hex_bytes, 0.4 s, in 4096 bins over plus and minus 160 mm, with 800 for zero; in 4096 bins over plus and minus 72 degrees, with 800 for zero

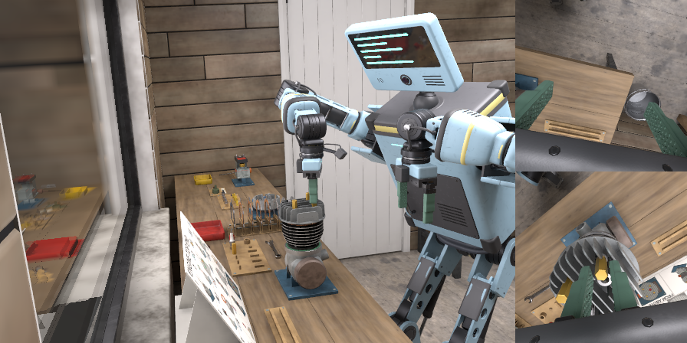R 141 392 1315, 0 100 0, -20 0 -98, 21. L 359 370 1089, 0 100 1, 19 1 -98, 110. Base. Camera 672, -1 23 97, 100 6 0

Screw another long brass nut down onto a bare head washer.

8068008038058012A9CE9800800800800800800000800800800
